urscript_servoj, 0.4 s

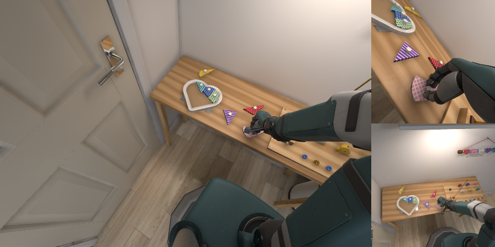R joints -22 15 142 -11 0, 424 163 32, -5 -2 -100, 93 37 -5, 15, tips 16 31 124, 24 60 126, 7 62 125. Torso joints 487. Camera -8 211 689, 37 28 -89, 59 -80 0
servoj([-0.3820, 0.2621, 2.4841, -0.2004, 0.0009])
rq_move(215)
set_thumb([0.016, 0.031, 0.124])
set_index([0.024, 0.060, 0.126])
set_middle([0.007, 0.062, 0.125])
set_torso([0.487])

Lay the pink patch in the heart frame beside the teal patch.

servoj([-0.3812, 0.2800, 2.4838, -0.2186, 0.0003])
rq_move(241)
set_thumb([0.016, 0.032, 0.124])
set_index([0.024, 0.055, 0.126])
set_middle([0.007, 0.054, 0.125])
